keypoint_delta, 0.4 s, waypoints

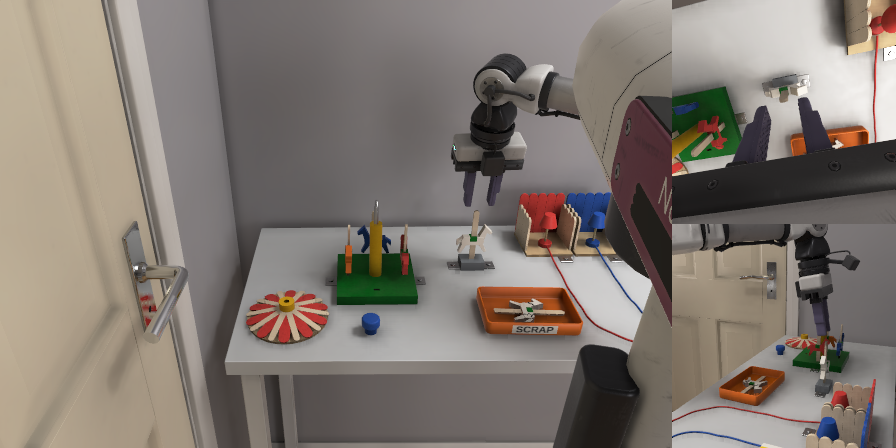R 246 434 880, 0 98 19, 100 -1 1, 31. Camera 1383, -1 48 88, 100 2 0

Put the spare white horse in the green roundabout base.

R498499502501500503501500501
